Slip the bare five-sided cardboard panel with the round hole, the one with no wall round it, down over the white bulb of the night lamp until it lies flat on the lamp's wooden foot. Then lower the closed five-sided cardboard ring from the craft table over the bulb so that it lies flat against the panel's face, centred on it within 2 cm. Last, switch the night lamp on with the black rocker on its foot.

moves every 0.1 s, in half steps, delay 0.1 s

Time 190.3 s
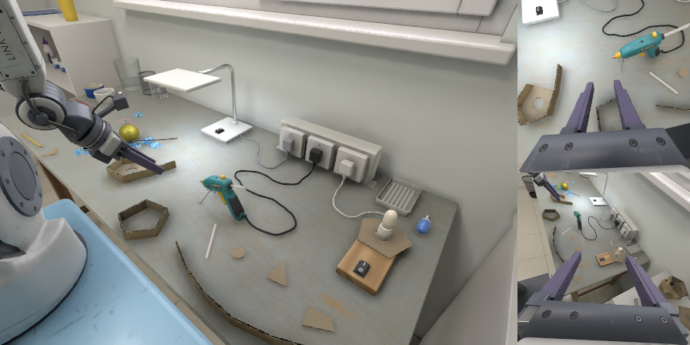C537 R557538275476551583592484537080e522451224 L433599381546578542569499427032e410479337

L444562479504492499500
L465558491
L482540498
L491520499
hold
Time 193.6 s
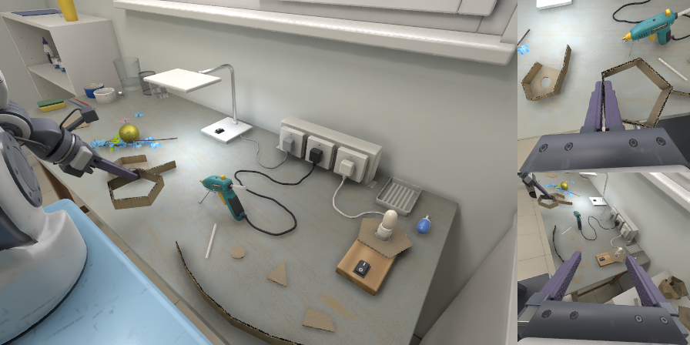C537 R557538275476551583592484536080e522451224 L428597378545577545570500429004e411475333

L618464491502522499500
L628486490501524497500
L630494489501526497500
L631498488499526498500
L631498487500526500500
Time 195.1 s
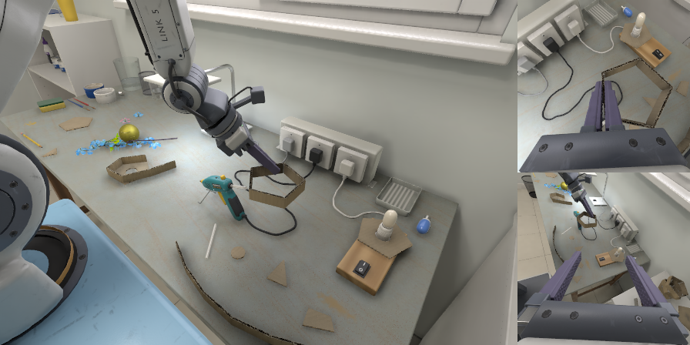C537 R557538275476551583592484536080e522451224 L512590370562577514522500403004e462473336

L628498490499524498500
L627498488499524498500
L627498488499524498500
L627500488502524499500
L627504488502524499500
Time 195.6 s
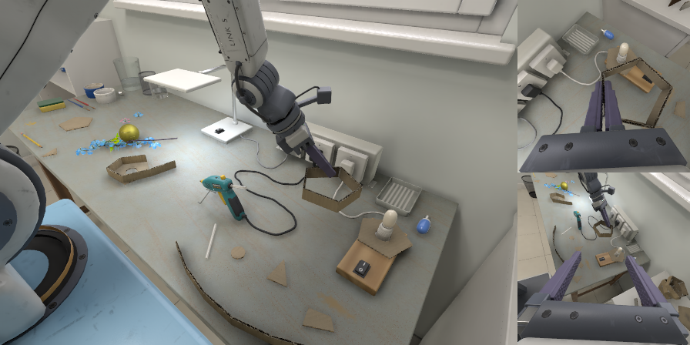C537 R557538275476551583592484536080e522451224 L544590366564577500501499400004e481481334

L623510489502520499500
L613522491499514498500
L599530493499510498500
L577532497
L554526498
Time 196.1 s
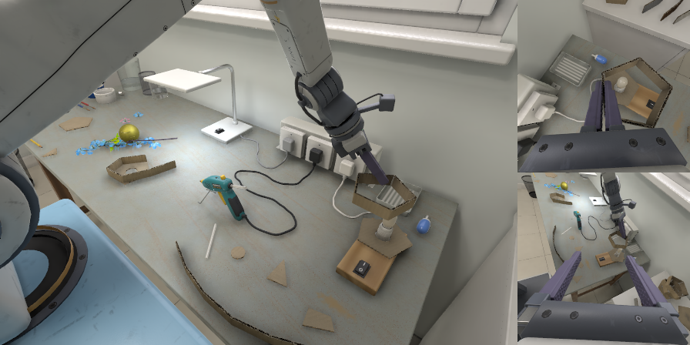C537 R557538275476551583592484536080e522451224 L570594364564577492487500401004e494494334

L529516498
hold
L503502501
hold
hold
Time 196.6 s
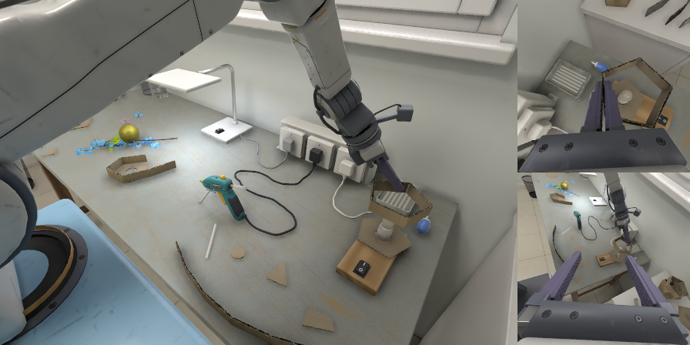C537 R557538275476551583592484536080e522451224 L576597364564576492487500401004e497497334

L500514500
L499530503
L499552503
L499564503
L501572502
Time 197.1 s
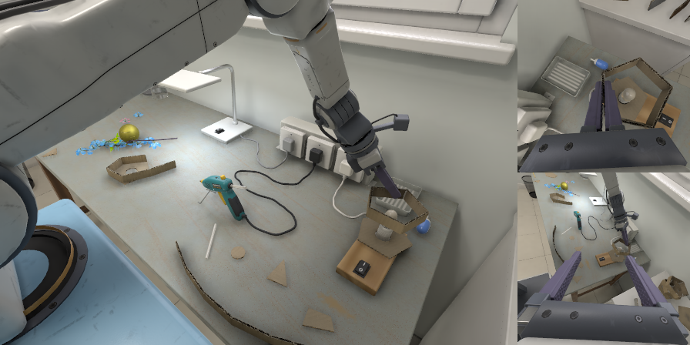C537 R557538275476551583592484536080e522451224 L576605364564576492487500401004e498503335

L501572502
L500564500
L500552500
L500536500
L500524500
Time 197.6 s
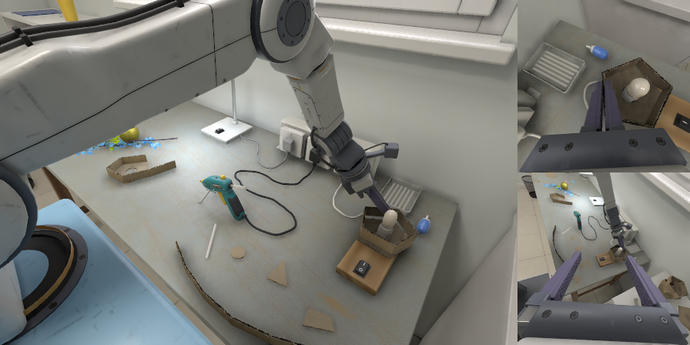C537 R557538275476551583592484536080e522451224 L576619364564576492487500401004e501513338

hold
L500504500
hold
hold
L500500500500500500519
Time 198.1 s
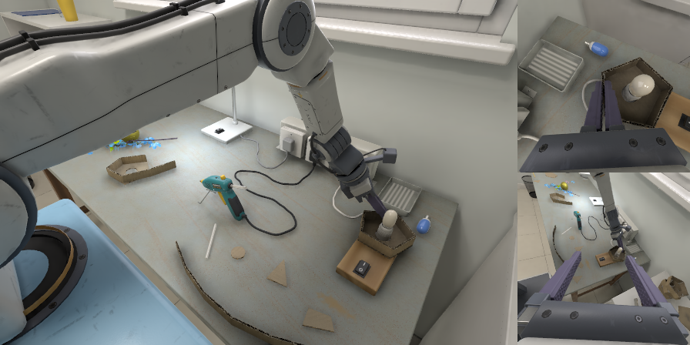C537 R557538275476551583592484537080e522451224 L576620364564576492487500401004e501515338

hold
hold
hold
L498490501
L494472500
L490448501
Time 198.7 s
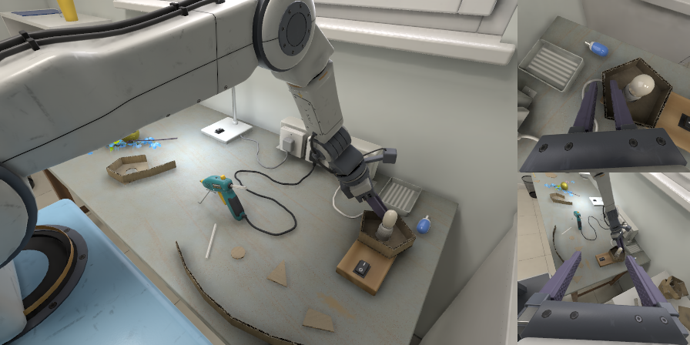C537 R557538275476551583592484537080e522451224 L575620364564576492487500401023e501513338

L485428501
L483416500
L480414496
L473428478499498498493
L462452445499498496500
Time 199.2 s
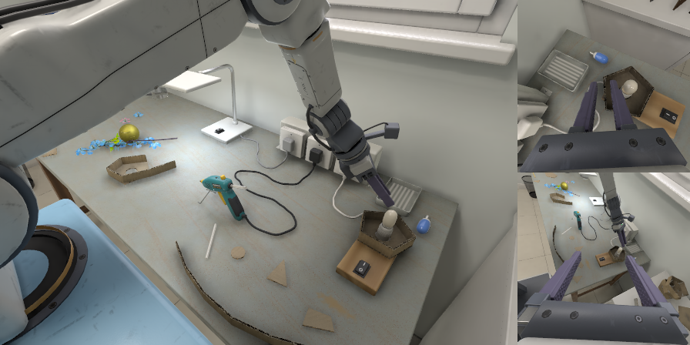C537 R557538275476551583592484537080e522451224 L572605364564576492488500401023e497500336

L453476413499496492494
L449490395499494492500
L448500391499494492491
L450508397499494492500
L456522416499496492500
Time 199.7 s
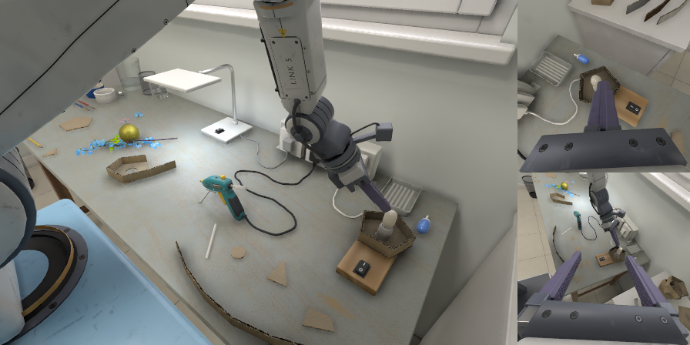C537 R557538275476551583592484537080e522451224 L561598343569572494492500400000e494485326

L470542445
L483560470499498498500
L494570487
L498570494
L500568500
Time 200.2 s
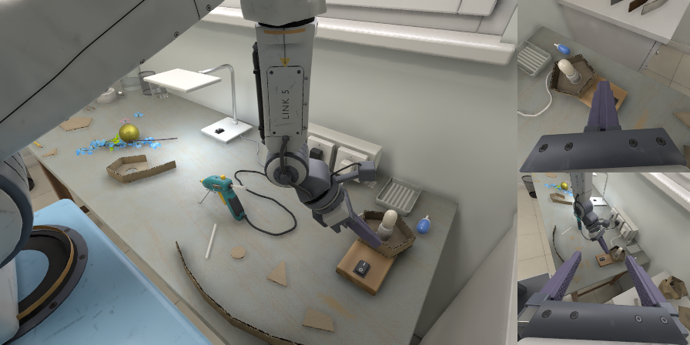C537 R557538275476551583592484537080e522451224 L555610334571570495494500400000e500494328

L500556500
L500540500
L500526500
L500520500
L500514500
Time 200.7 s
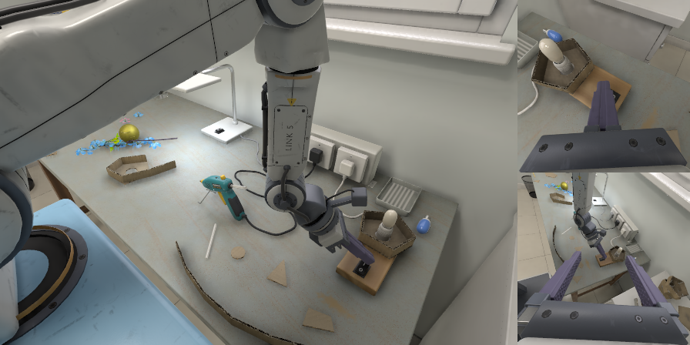C537 R557538275476551583592484536080e522451224 L556620333571570495494500400000e503503331

hold
hold
L494486500500500500510
L487464500501500502538
L475432502
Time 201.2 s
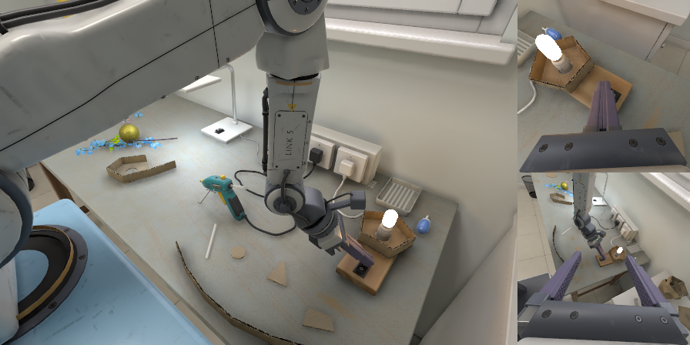C537 R557538275476551583592484537080e522451224 L555620334572570495494500400025e502501331

L465410502500500500530
L458400502
L456402502500500500513
L464422500
L473444501
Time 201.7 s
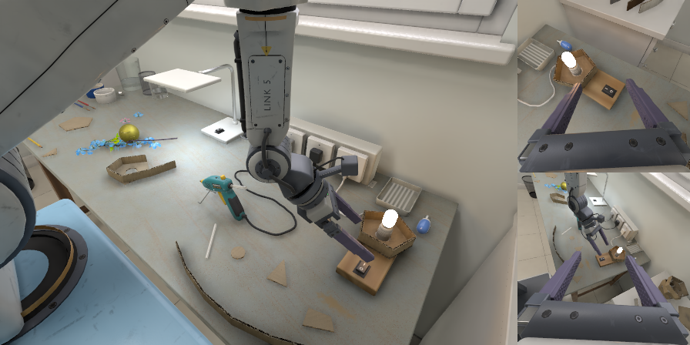C537 R557538275476551583592484537080e522451224 L548602334571570496494500400080e492485328

L485470501
hold
hold
hold
hold
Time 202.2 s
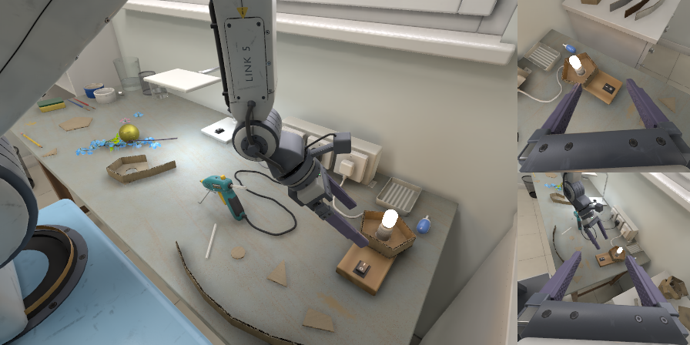C537 R557538275476551583592484537080e522451224 L544594334571570496494500400080e487478326

hold
hold
hold
hold
hold
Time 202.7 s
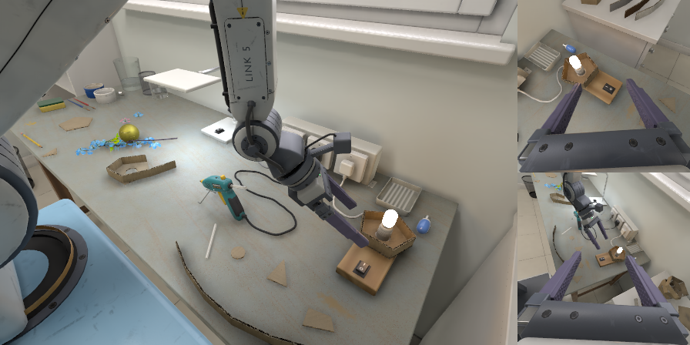C537 R557538275476551583592484537080e522451224 L544594334571570496494500400080e487478326

hold
hold
hold
hold
hold
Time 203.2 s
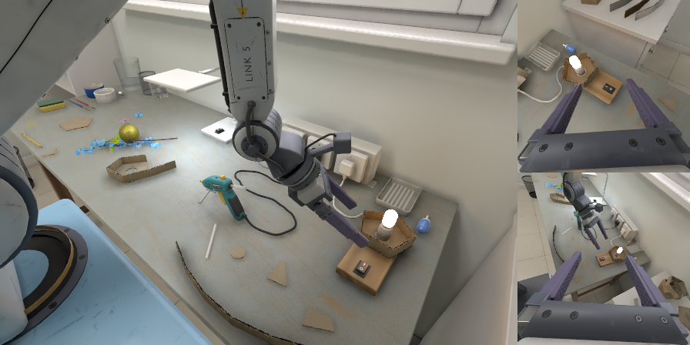C537 R557538275476551583592484537080e522451224 L544594334571570496494500400080e487478326

done
